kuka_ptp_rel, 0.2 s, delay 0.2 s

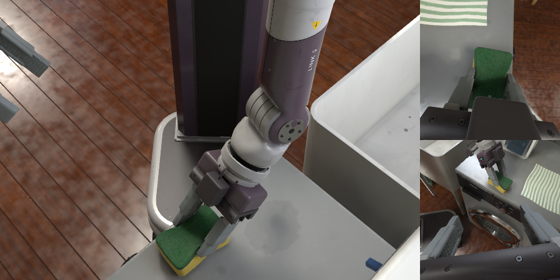R joints 39 55 -9 121 62 55 -5, 399 -254 214, 24 73 -64, 96 -11 25, 94. L joints -16 61 35 72 -48 -27 16, 517 -26 34, 38 -46 -80, -77 -63 1, 49. Torso joints 870. Camera 834 3 724, -57 -2 -82, -3 100 0

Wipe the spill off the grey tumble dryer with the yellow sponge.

L: PTP_REL {A1 0.01, A2 0.03, A3 -0.04, A4 -0.02, A5 -0.06, A6 0.02, A7 0.05}
L: GRIP(47.7)
